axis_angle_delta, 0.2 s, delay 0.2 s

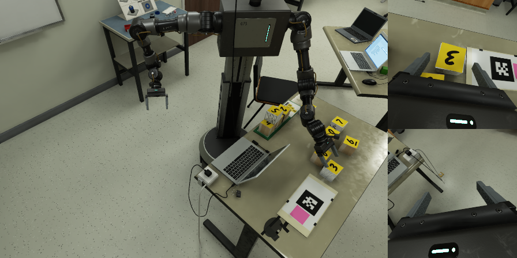R 273 -565 200, 77 4 -64, 5 -100 0, 110. L 644 430 116, 58 47 -67, 63 -78 0, 102. Base. Camera 1428 -369 1259, -67 2 -74, 3 100 0

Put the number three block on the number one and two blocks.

right position: 0.0 0.0 0.0
left position: 2.8 2.3 -3.9
base: 0.0 0.0 0.0
